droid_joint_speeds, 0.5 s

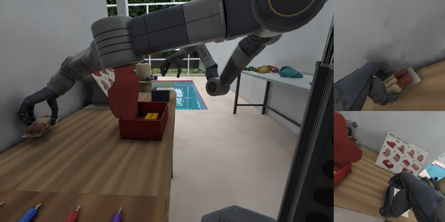R joints 22 41 7 97 32 -108 -20, 520 -292 956, 3 22 -97, 97 23 9, 71, tips 15 4 124, 21 90 125, 4 89 125, -13 90 122, -27 90 109. L joints 14 78 -92 27 41 -54 71, 770 282 842, 14 10 -98, -78 -60 -18, 45, tips 15 -13 125, 21 -72 125, 4 -73 125, -12 -74 121, -27 -69 109. Torso joints 527. Base. Camera 108 591 1064, 42 -85 -32, -90 -44 -1

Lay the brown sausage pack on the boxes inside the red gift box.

[0.00, 0.00, 0.00, 0.00, 0.00, 0.00, 0.00, 0.26, 0.000, 0.000, 0.000, 0.000, 0.000, 0.000, 0.000, 0.000, 0.000, 0.000, 0.000, 0.000, 0.000, 0.000, 0.000, 0.42, 0.21, -0.02, 0.96, -0.02, -0.48, 0.20, 0.69, 0.000, 0.000, 0.000, 0.000, 0.000, 0.000, 0.000, 0.000, 0.000, 0.000, 0.000, 0.000, 0.000, 0.000, 0.000, -0.001, 0.000, 0.000, 0.000]
